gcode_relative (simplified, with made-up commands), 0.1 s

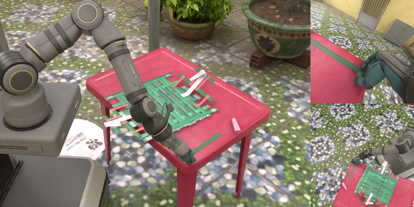R 558 -41 505, 25 25 -93, 71 -71 0, 5, tips 15 25 90, 15 50 91, 5 37 59. Camera 524 -772 1301, -7 78 -62, 100 8 0

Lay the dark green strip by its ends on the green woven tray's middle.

G91 G1 X0.0 Y0.2 Z5.4 A0.0 B0.0 C0.0 S0.0
M100 (index) 1.0 -1.2 -0.2
